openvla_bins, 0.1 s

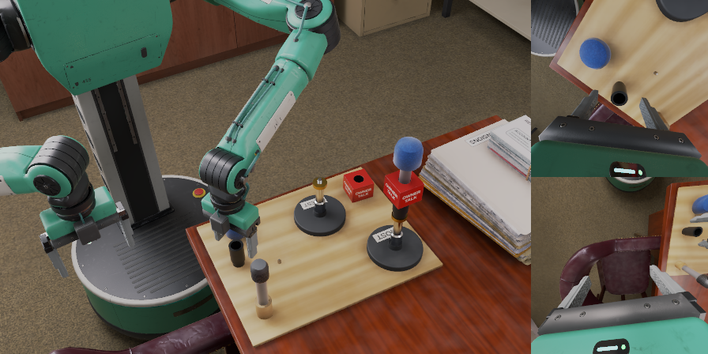R -293 133 1019, 7 71 70, 86 -39 32, 110. L -63 138 1236, 7 71 70, 82 36 -45, 77. Camera 1036, -6 -71 -70

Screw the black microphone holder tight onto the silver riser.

128 128 128 128 128 128 255 129 134 134 128 128 128 179
